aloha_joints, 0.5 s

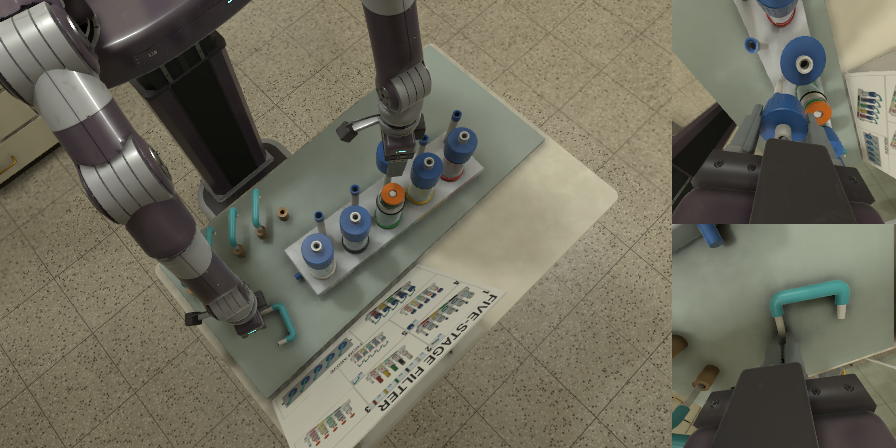R joints 10 85 27 50 0 18 -83, 472 -262 865, 1 0 -100, 96 -28 1, 8. L joints -8 43 36 78 -1 22 62, 465 134 1058, 0 1 -100, 79 -61 -1, 58. Torso joints 986. Base. Camera 716 -197 1854, -27 19 -95, 67 74 -4
[-0.139, 0.759, 0.627, 1.369, -0.025, 0.388, 1.080, 0.62, 0.173, 1.476, 0.463, 0.873, -0.007, 0.317, -1.449, 0.08, 0.986, 0.000, 0.000, 0.000]

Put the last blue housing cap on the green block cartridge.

[-0.195, 0.852, 0.535, 1.229, -0.005, 0.524, 2.021, 0.52, 0.173, 1.475, 0.464, 0.874, -0.006, 0.317, -1.450, 0.00, 0.986, 0.000, 0.000, 0.000]
